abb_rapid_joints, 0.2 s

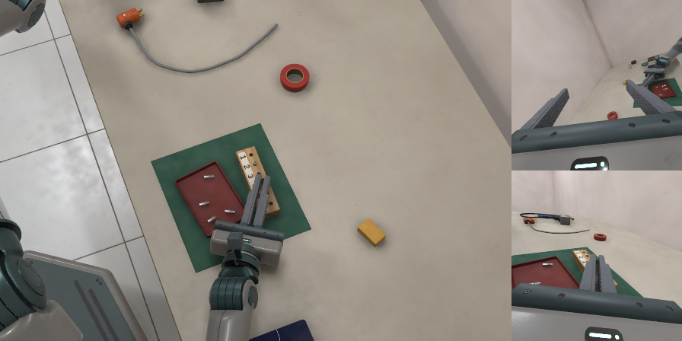R joints 18 53 -46 121 -153 11 22, 577 -131 41, 67 73 -17, 74 -68 0, 6. L joints 41 31 12 92 -75 90 -58, 655 295 320, 33 -94 -7, -91 -30 -29, 128. Torso joints 645. Camera 168 -772 1514, 25 40 -88, 86 -51 1
T_ROB_R: MoveAbsJ [17.6,52.9,-45.8,121.3,-153.4,11.0,21.7], vmax, fine, tool0;
T_ROB_R: g_MoveTo 5.7;
T_ROB_L: MoveAbsJ [41.1,30.9,12.4,92.5,-75.5,89.6,-58.3], vmax, fine, tool0;
T_ROB_L: g_MoveTo 128.0;
Set_torso [645.3];

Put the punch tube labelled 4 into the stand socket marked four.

T_ROB_R: MoveAbsJ [16.9,52.7,-45.3,120.8,-152.3,10.1,20.4], vmax, fine, tool0;
T_ROB_R: g_MoveTo 0.0;
T_ROB_L: MoveAbsJ [41.2,30.9,12.4,92.5,-75.5,89.6,-58.2], vmax, fine, tool0;
